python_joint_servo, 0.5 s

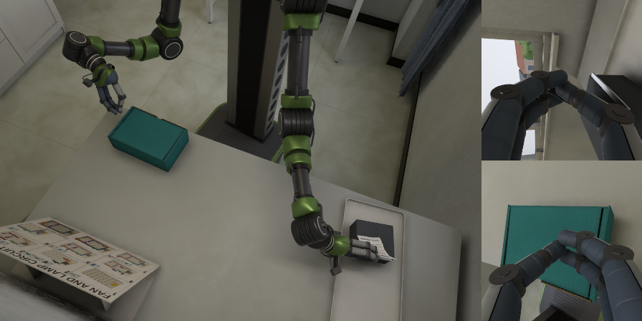R joints 22 9 111 83 -115 85, 517 -194 950, 35 54 -77, 33 -84 -44, 0, tips 0 -5 145, 12 5 146, -12 4 147. L joints 34 36 61 -39 -87 76, 500 747 932, -36 92 -17, 6 -16 -98, 0, tips 0 3 143, 12 -3 145, -12 -2 146. Torso joints 577. Base. Camera 929 520 1904, -43 -23 -87, -53 85 4
right.servo_j([0.384, 0.152, 1.940, 1.446, -2.004, 1.492])
right.gripper.move(0.000)
right.move_thumb(0.000, -0.005, 0.145)
right.move_index(0.012, 0.005, 0.146)
right.move_middle(-0.012, 0.004, 0.147)
left.servo_j([0.592, 0.628, 1.064, -0.679, -1.525, 1.330])
left.gripper.move(0.000)
left.move_thumb(0.000, 0.003, 0.143)
left.move_index(0.012, -0.003, 0.145)
left.move_middle(-0.012, -0.002, 0.146)
torso.move(0.577)
base.move(0.000, 0.000, 0.000)

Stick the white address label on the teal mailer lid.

right.move_thumb(0.000, -0.003, 0.145)
right.move_index(0.012, 0.004, 0.145)
right.move_middle(-0.012, 0.002, 0.145)
left.servo_j([0.516, 0.474, 1.521, -0.653, -1.709, 1.000])
left.move_thumb(0.000, -0.008, 0.138)
left.move_index(0.012, 0.005, 0.141)
left.move_middle(-0.012, 0.008, 0.141)
